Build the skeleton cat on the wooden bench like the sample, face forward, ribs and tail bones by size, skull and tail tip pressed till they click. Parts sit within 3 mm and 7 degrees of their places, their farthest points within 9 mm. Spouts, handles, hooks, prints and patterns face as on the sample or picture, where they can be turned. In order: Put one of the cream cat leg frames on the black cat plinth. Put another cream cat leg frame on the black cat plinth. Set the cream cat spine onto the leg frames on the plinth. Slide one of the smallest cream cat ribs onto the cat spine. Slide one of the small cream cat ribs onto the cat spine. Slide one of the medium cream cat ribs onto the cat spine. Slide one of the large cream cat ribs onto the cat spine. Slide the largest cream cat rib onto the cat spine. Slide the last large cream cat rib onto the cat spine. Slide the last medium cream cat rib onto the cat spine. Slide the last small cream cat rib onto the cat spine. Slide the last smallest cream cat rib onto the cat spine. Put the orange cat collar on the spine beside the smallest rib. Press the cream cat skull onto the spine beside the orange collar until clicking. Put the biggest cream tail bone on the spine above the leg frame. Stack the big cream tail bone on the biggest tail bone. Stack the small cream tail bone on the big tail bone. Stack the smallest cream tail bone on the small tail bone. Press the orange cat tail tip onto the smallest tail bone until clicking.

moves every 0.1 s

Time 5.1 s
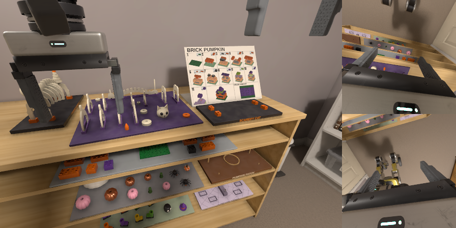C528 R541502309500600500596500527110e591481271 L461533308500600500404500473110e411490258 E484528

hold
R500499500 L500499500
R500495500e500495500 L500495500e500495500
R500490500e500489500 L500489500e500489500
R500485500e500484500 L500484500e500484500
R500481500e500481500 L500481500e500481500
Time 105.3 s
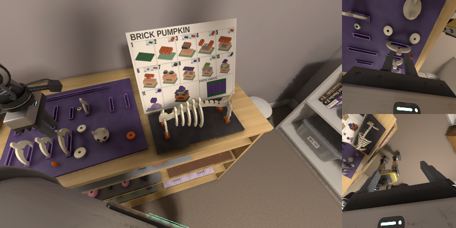C554 R580492278500600500596500471110e601471218 L410602308500600500532500405028e373524250 E517553

L499514500
L500509500
hold
hold
L500500500500500500472
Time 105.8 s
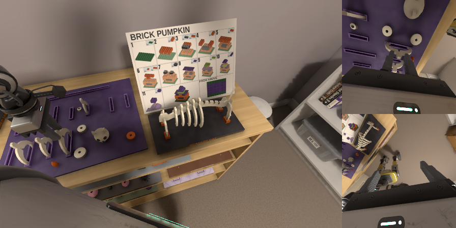C554 R580492278500600500596500471110e601471218 L410606308500600500532500405028e373524252 E517553

hold
hold
hold
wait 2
L500492500
L501482500
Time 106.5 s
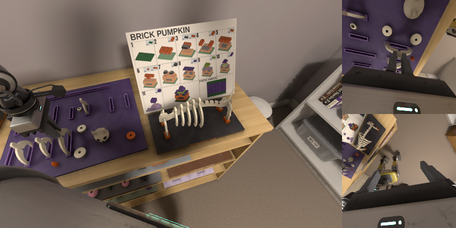C554 R580492278500600500596500471110e601471218 L410605308500600500532500405013e373524251 E517553

L506471501e500503494
L513464503e500505499
L525465505
L537470507
L545478509
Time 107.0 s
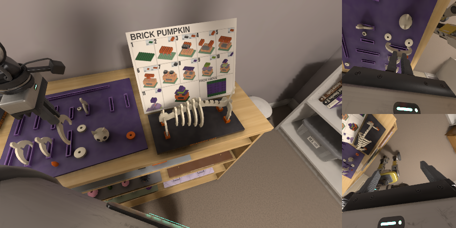C554 R580491278500600500596500471110e601471218 L420587310500600501532501405013e373525256 E517553

L549485510499501500500
L550488510
L550488510
L550488510
L550489510e530501552
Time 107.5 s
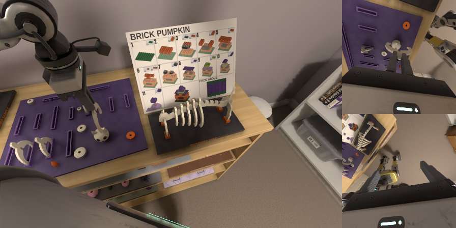C554 R580491278500600500596500471110e601471218 L448580316500600500531500405013e383530285 E517553

L550489510e534497549
L550489510500501500500
L550489510
L550488510
L550488510501501499500
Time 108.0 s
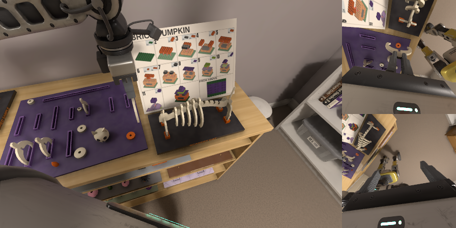C554 R580492278500600500596500471110e601471218 L475574321499600499531500405013e405529310 E517553

L550489510
L549489510
L549489510500501500500
L550489510
L550489510
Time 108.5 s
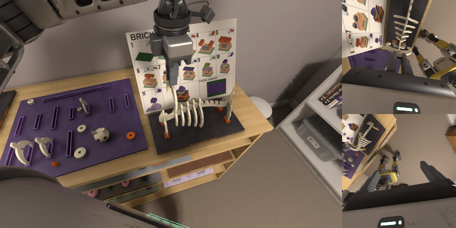C554 R580492278500600500596500471110e601471218 L503568327499600500529500404013e433526321 E517553

L550493510
L547500510
L538512509500501499500
L528524507
L515535504
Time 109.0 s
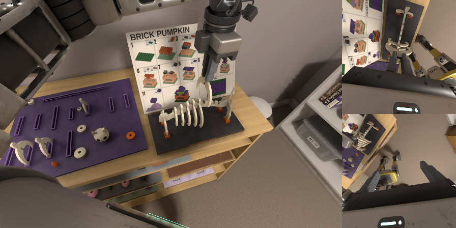C554 R580492278500600500596500471110e601471218 L526571332500600499529499404013e455526322 E517553

L505537501
L500530500
L499519500
L499510500
L499505500
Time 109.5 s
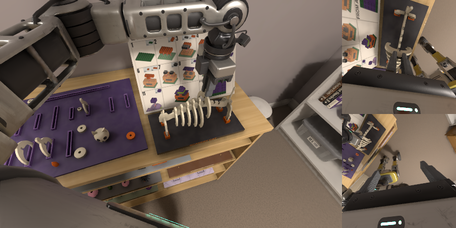C554 R580492278500600500596500471110e601471218 L527585332500600500528500404013e456533322 E517553

hold
L500501500
hold
hold
hold
L500504500501500499500
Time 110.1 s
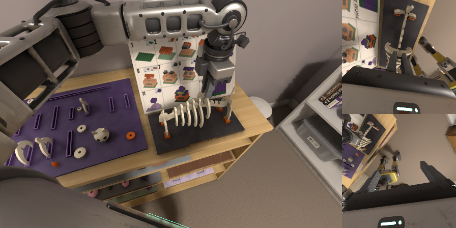C554 R580492278500600500596500471110e601471218 L527585332500600500528500404013e456533322 E517553

L500508500
L500510500
L500511500
L500512500
L500512500
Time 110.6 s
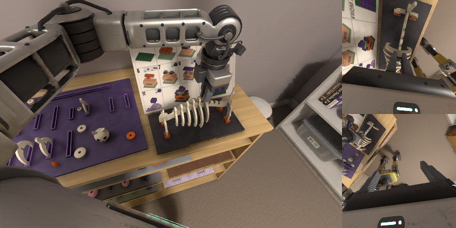C554 R580492278500600500596500471110e601471218 L527591332501600501528500404013e455536322 E517553

L500511500
L500508500
hold
L500502500
hold
hold
L500500500
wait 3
L500500500500500500510
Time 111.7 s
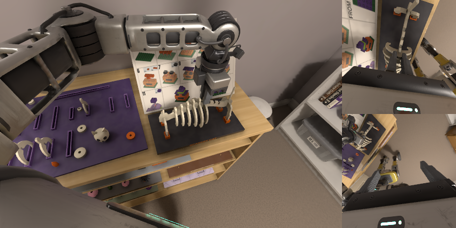C554 R580492278500600500596500471110e601471218 L527593332501600501528500404013e455537322 E517553

L500500500500500500509
hold
hold
hold
L500494500
L499486500
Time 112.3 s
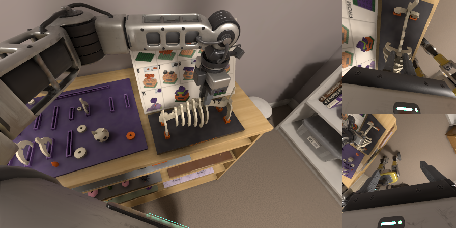C554 R580492278500600500596500471110e601471218 L527592332501600501528500404022e455537322 E517553

L493479498
L484474496500500500506
L470480493
L457491490
L450499489
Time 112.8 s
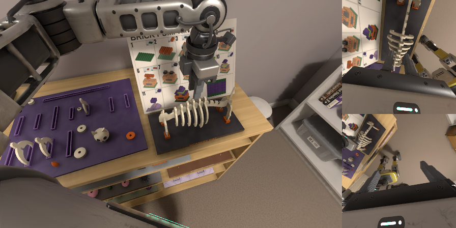C554 R580492278500600500596500471110e601471218 L514582329501600501528501404028e442532322 E517553

L448502488
L448503488500499501500
L448504488
L447504488
L447503488
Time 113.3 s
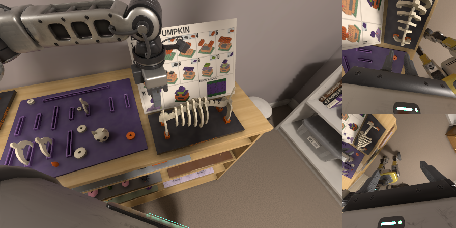C554 R580492278500600500596500471110e601471218 L486584322501600501529501404028e413533314 E517553

L448503488499499500500
L449503488
L448504488
L448503488
L448503488
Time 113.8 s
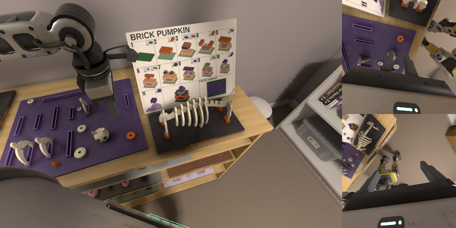C554 R580492278500600500596500471110e601471218 L457585316501600501530500405028e388532293 E517553

L448503488500499501500
L448503488
L448503488
L448503489e485491443
L448503488499499501500
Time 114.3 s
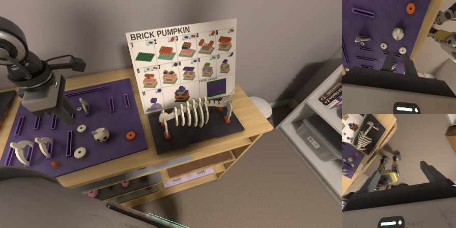C554 R580492278500600500596500471110e601471218 L428587309501600501531500405028e374526261 E517553

L448503488
L448503488
L448503489e502494456
L448503489e504497462
L449504488e506496470
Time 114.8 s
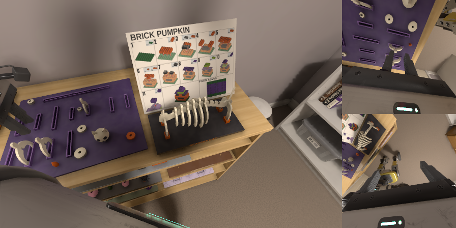C554 R580492278500600500596500471110e601471218 L399589302501600500532500405028e374523236 E517553

L450506488500499501500e506496477
L460514491e504499486
L472523494e501500495
L485524497e499503501
L495519500
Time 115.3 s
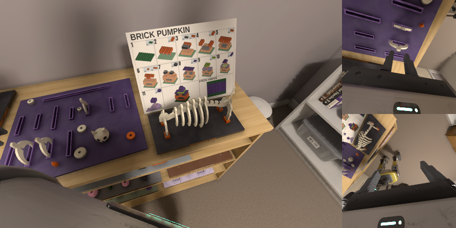C554 R580492278500600500596500471110e601471218 L380598298500600500533500405028e376522229 E517553

L500512500
L500506500
hold
L500501500
hold
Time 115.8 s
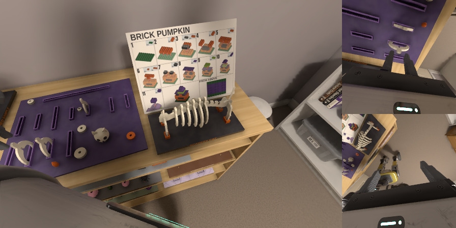C554 R580492278500600500596500471110e601471218 L380601298500600500533500405028e375522230 E517553

hold
L501506500
L501512501
L500515500
L500514500
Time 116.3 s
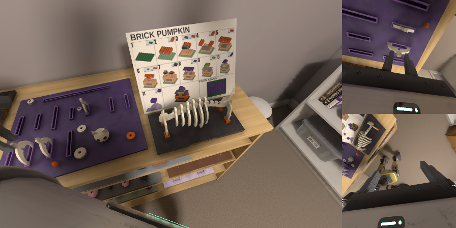C554 R580492278500600500596500471110e601471218 L380607298500600500533500405028e375523232 E517553

L500508500
hold
hold
L501500500500500500472
hold
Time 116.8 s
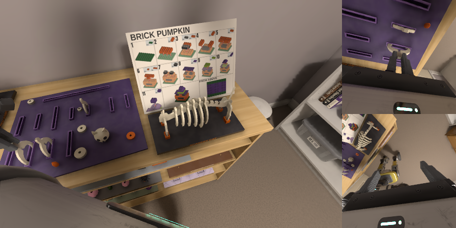C554 R580492278500600500596500471110e601471218 L380608298500600500533500405013e375523233 E517553

L500500500
hold
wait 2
L500492500
L501482500
L504470501e502501490
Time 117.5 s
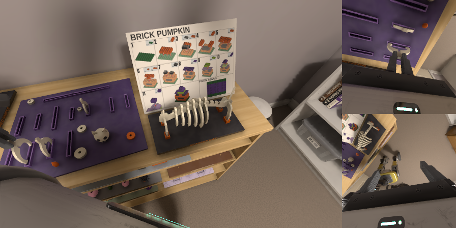C554 R580492278500600500596500471110e601471218 L381602298500600500532500405013e375522231 E517553

L508461504
L518459509
L528463513
L537472517
L543481520500501499500
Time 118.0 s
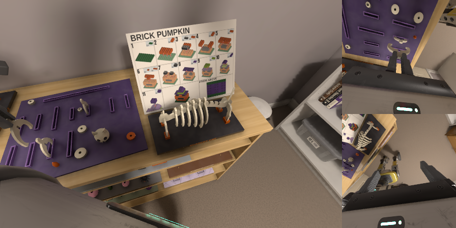C554 R580492278500600500596500471110e601471218 L395584305500600500532500405013e374522234 E517553

L547488521e495509538
L548492521
L548493521
L549494519
L550494517500501500500
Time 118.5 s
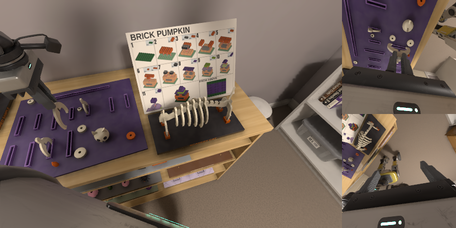C554 R580492278500600500596500471110e601471218 L422579316500600500532500405013e374526259 E517553

L550494516
L550494515
L550493513
L551493511
L552493510
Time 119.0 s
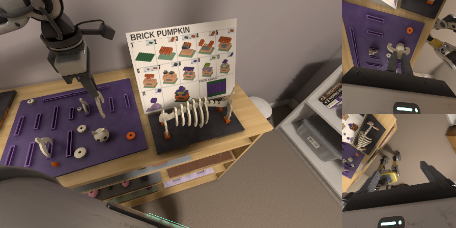C554 R580492278500600500596500471110e601471218 L450575323500600500531500405013e385530288 E517553

L552493508500501500500e536502546
L552494507e539497542
L552494507e540497537
L552493506e543500533
L552493506500501499500e546500529
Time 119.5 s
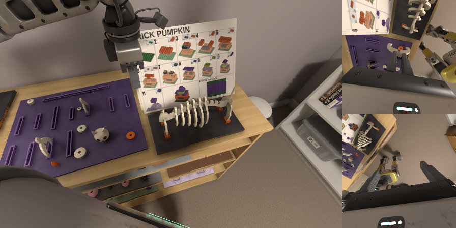C554 R580492278500600500596500471110e601471218 L479571327499600500530500405013e407530311 E517553

L552494506e548497525
L552494506
L552493506
L552493506
L552494506
